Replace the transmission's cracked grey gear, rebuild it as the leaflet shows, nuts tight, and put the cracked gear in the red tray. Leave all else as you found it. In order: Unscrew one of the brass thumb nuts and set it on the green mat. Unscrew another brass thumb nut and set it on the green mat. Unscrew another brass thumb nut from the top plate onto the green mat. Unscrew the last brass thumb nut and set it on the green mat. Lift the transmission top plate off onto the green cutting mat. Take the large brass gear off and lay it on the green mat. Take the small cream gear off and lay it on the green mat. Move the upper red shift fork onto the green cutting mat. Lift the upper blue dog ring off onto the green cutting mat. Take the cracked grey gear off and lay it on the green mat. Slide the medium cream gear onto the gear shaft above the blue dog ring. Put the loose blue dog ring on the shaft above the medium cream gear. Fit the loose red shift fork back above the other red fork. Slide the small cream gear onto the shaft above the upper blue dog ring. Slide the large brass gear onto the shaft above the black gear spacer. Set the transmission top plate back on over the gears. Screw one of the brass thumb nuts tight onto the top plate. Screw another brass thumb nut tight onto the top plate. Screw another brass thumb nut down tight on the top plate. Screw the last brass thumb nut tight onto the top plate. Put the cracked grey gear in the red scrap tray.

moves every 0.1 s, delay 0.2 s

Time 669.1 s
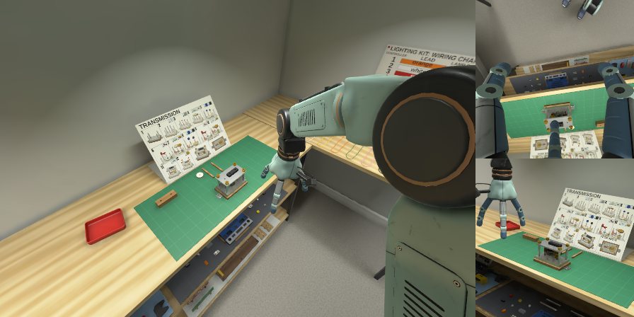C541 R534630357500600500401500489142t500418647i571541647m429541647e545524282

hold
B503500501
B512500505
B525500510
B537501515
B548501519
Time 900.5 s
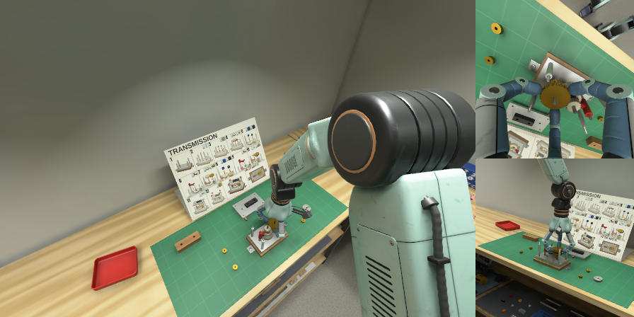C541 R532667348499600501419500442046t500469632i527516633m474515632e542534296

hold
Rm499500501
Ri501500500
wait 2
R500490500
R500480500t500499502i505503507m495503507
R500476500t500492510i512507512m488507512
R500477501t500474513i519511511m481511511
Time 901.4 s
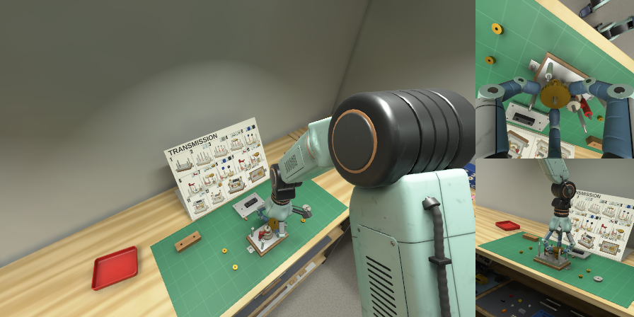C541 R532666348499600501419500442049t500468633i528516633m472516633e542534295

R498482505i517510507m483510507
R494488510
R490493518
R486497525500501500500
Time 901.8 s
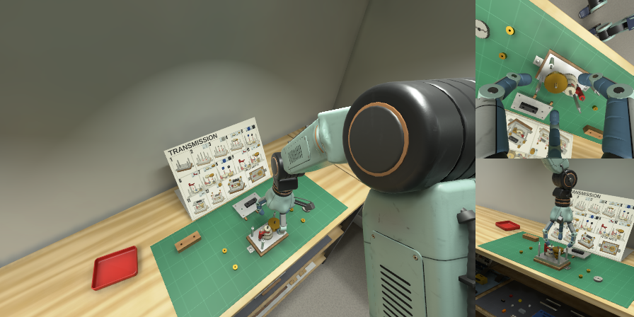C541 R532656349499600501419500442090t500446646i546526646m454526646e543529290

R483499532
R481500536
R481502534
R483507530
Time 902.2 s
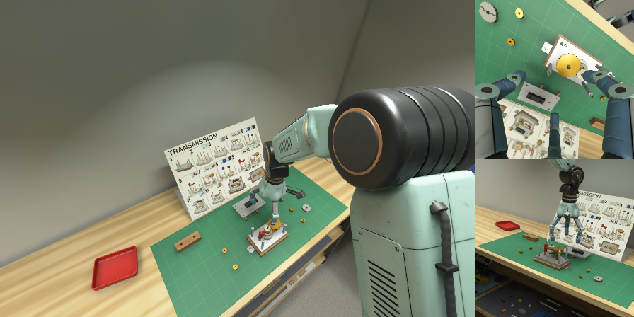C541 R526653359500600501418500443100t500442647i550529647m450529647e540534295

R485515528
R485522527
R488527522
R491528516
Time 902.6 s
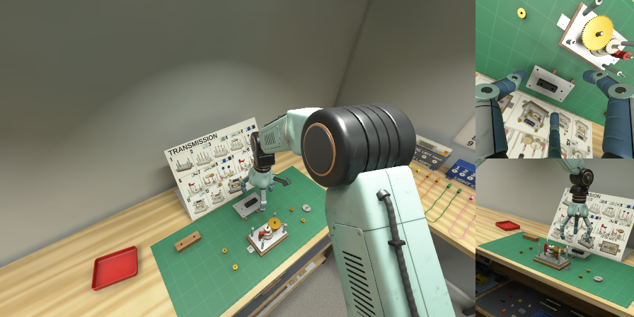C541 R519656371500600500418500443100t500442647i550529647m450529647e536544304

R495524510
R497519505t500497500i503502500m498502500
R499510502
R500503500t500498500i502501500
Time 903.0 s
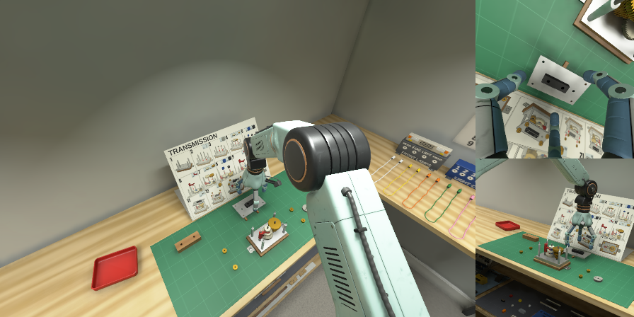C541 R514668380500600500418500442100t500442647i550529647m450529647e533555312

hold
hold
hold
R501508501500499500500
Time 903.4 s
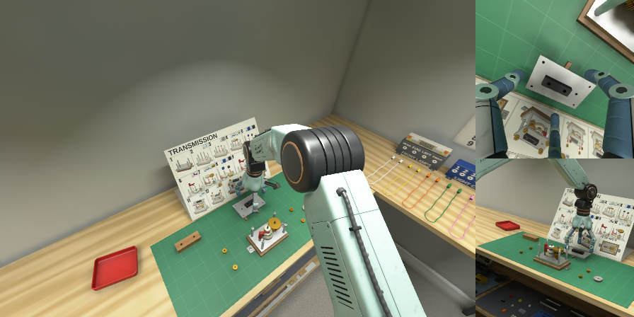C541 R514671381499600501418500443105t500439647i553530647m448530647e533557313

R501517501500498500500
R501519500
R500516500500499500500
R500509500
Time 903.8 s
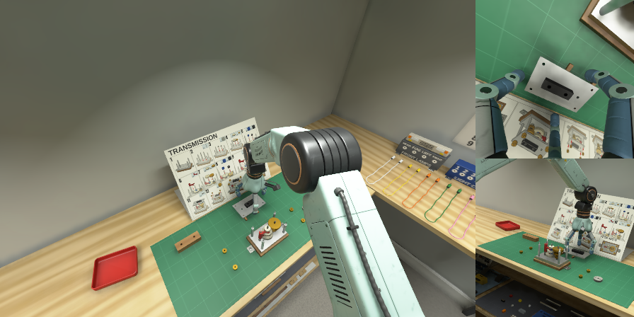C541 R514674381499600501419500441105t500439647i553530647m448530647e533559314

R500503500
hold
Rt500507500i496498500m503498500
hold
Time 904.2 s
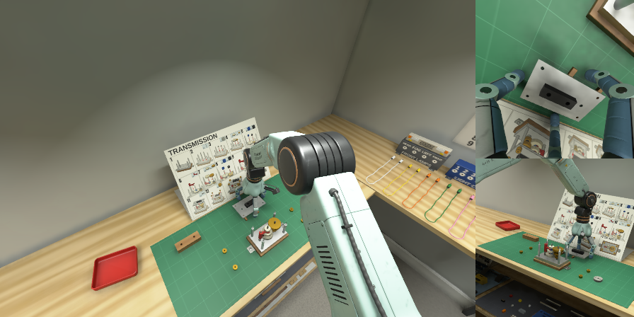C541 R514679381499600501420500441105t500439647i553530647m448530647e532562315

Rt500505500i496498500m503498500
Ri496497500m504498500
Ri496497500
Rt500496500i496497500m504498500
Ri496498500m504498500
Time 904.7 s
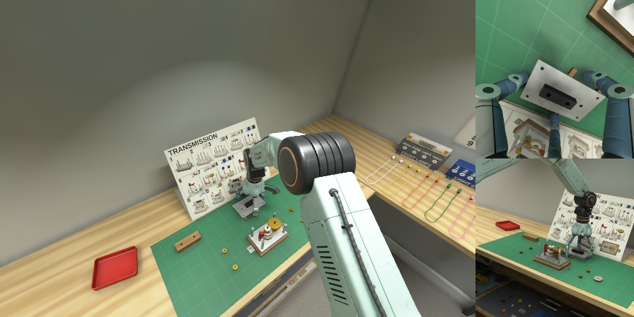C541 R514679381499600501420500441096t500445647i549528647m451529647e532561315

Ri495498500m504498500
Ri495498500m504497500
Rt500502500i499500500m500499500
Rt500506500i495498500m504497500
Rt500510500i491495499m509495499
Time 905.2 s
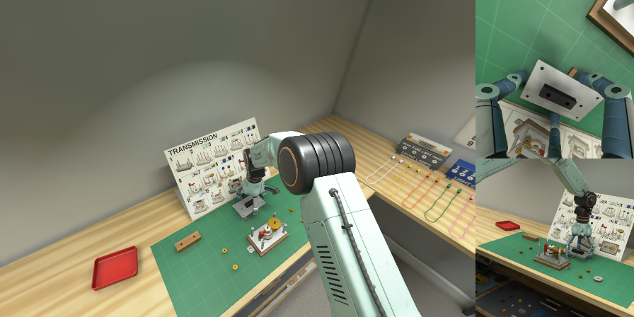C541 R514679381499600501420500441090t500442647i543525647m456526647e532561315

Rt500510499i488494498m512494498
hold
hold
Rt500505500i489495499
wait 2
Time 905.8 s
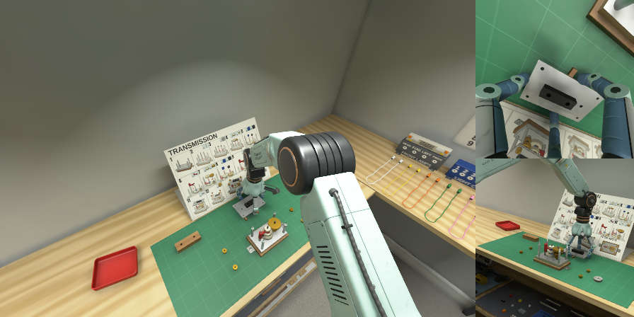C541 R514679381499600501420500441084t500448647i542523646m457524646e532562315

R500498500
R500495500
R500489500
R500484500
R500479500
R500475499
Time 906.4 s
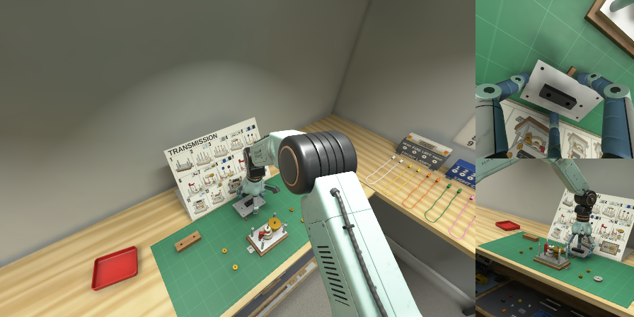C541 R514677381499600501419500441084t500448647i542523646m457524646e533560314

R502475496
R504478492t500506500i488496499m511497499
R507479485
R509480479500501500500
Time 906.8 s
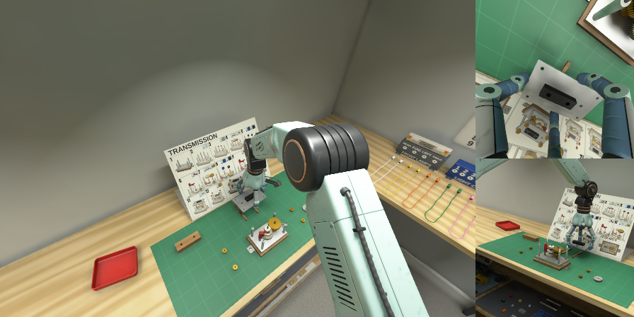C541 R515667380499600501420500441084t500448647i542523646m457524646e533554311

R512481473
R514484468
R516489464
R516493463
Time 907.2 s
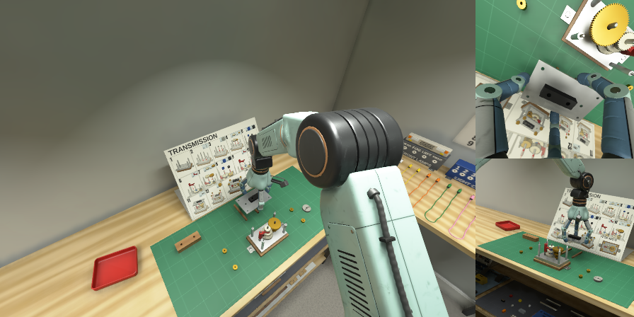C541 R519658372499600502419500441084t500448647i542524647m457524646e536543303

R515496465
R514499469499501500500
R512501474
R509501479i487496498
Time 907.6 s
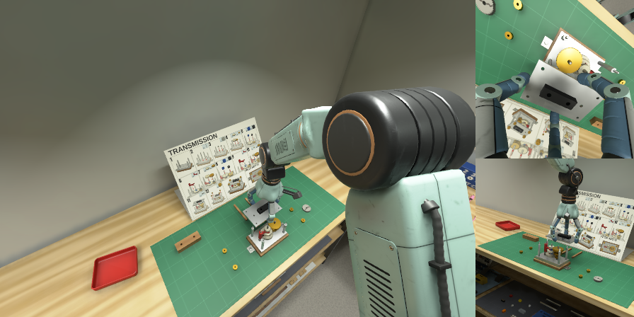C541 R525655356499600502419500441084t500448647i542524647m457524646e540533293

R506504486
R503506493
R502505497
hold
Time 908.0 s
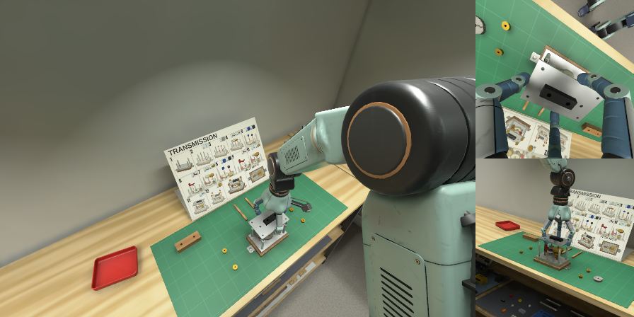C541 R529656347499600501418500442084t500448647i542524647m457524647e542529289

R500500500
hold
hold
R501501500
R501503500500499501500
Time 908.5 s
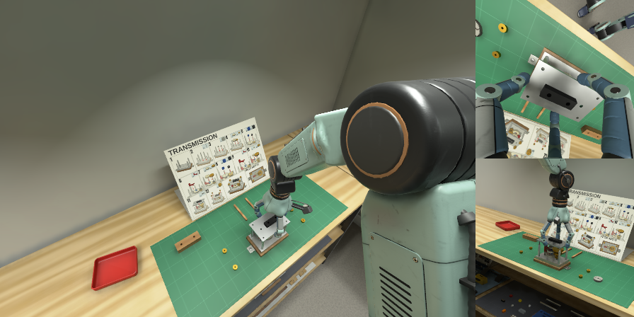C541 R530657346499600501418500442084t500448647i542524647m457524647e542529289

R501505500
R500505500
R500504500
R500504500
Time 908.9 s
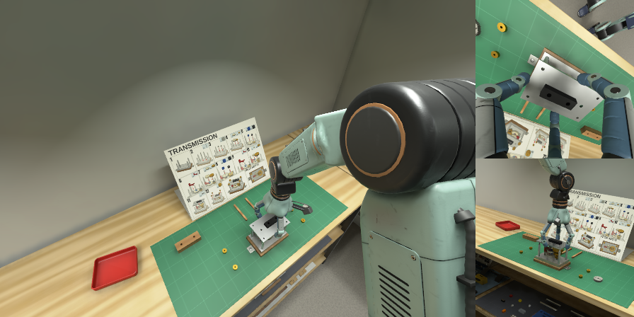C541 R530659346499600501419499441084t500448647i542524647m457525647e542530290

R500504500
R500504500
R500504500
R500504500
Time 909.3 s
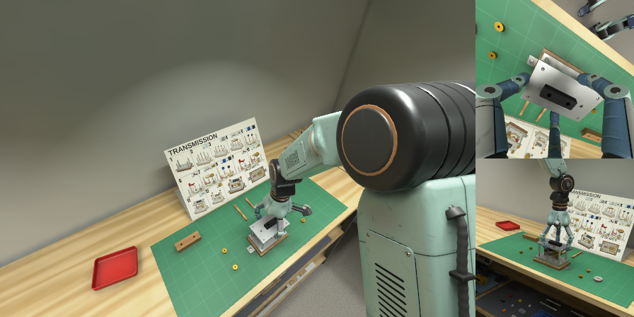C541 R530660346499600501419499441084t500448647i542524647m457524647e542531291

Rt500504500i487497499m512496499
R500499500
hold
Ri487496498
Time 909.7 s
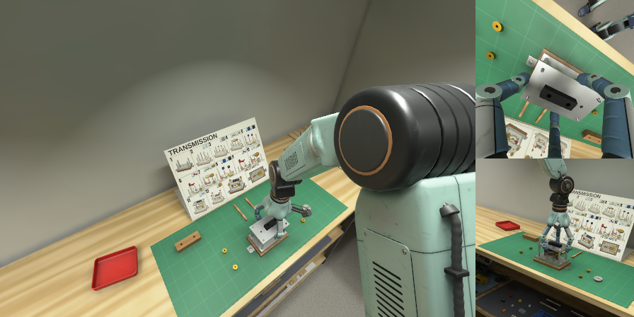C541 R530662346499600501419499441084t500448647i542524646m457525647e542531292

hold
Rm513497499
hold
Rt500503500i491498499m509498499
Rt500501500i497499500m503499500
Rt500499500i501501500m499500500
R500501500t500496500i503502500m497502500
Rt500494500i505503500m495503500
Ri507504500m495503500
Rt500498500i505502500m497502500
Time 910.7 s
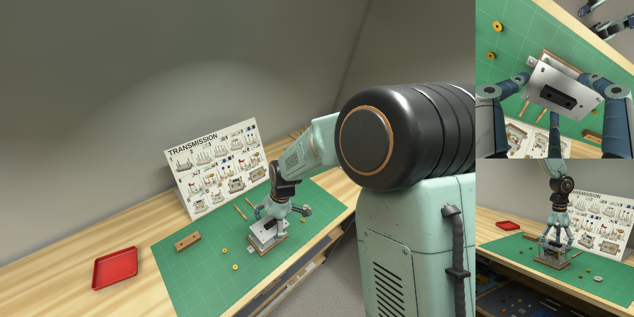C541 R530662346499600501419499441088t500447647i544526647m455526647e542531292

hold
hold
hold
R500490500
R499480500500499500500t500507500i495497500m505497500
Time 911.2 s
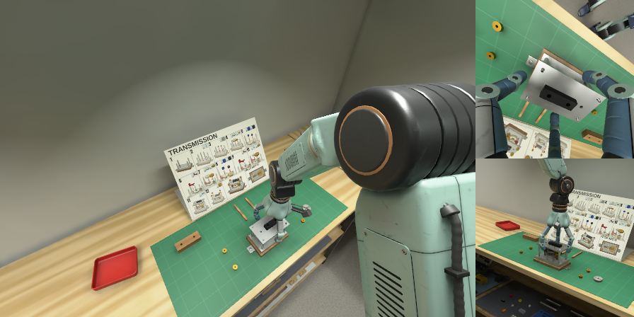C541 R530662346498600501419499441098t500442647i549528647m451528647e542531292

R498480498500495500500t500513500i490494500m510494500
R495485495500490500500i490494500m510494500
R488491489500487500500t500509498i490494496m510494496
R481495483500486500500t500510491i489494490m511494490
